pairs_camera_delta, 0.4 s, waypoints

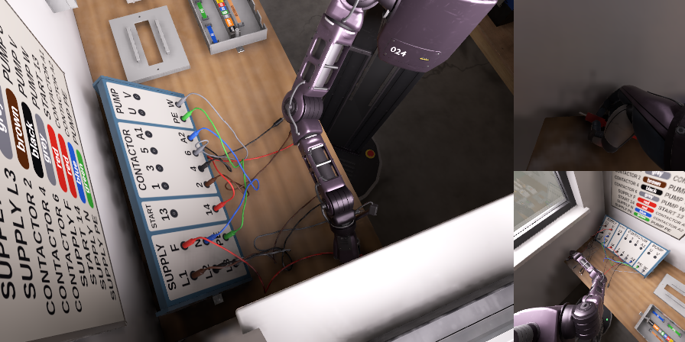R 274 236 940, 45 44 78, -14 89 -42, 2, tips 16 28 90, 16 48 92, 5 37 53, -8 35 48, -18 34 43. Base. Camera 958, 4 -34 -94

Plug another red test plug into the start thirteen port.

position x=-20 y=-41 z=-53 rotation rx=-2.5 ry=+13.7 rz=+3.4 grip=-2 thumb thumb_x=+0 thumb_y=+13 thumb_z=-7 index index_x=+2 index_y=-13 index_z=-8 middle middle_x=+0 middle_y=+0 middle_z=+0 ring ring_x=+0 ring_y=+0 ring_z=+0 little little_x=+0 little_y=+1 little_z=+0 | base forward=+0 left=+0 turn_left=+0.0
